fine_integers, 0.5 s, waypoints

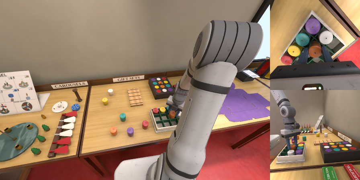R 401 -172 74, -1 1 -100, -69 -73 0, 41. Base. Camera 5 139 705, 71 -10 -69, -14 -99 0
40058,-17215,7448,-29147,11631,158,4114,0,0,0

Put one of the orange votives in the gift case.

40066,-17227,6092,-29151,11614,171,5614,-6,-2,-4
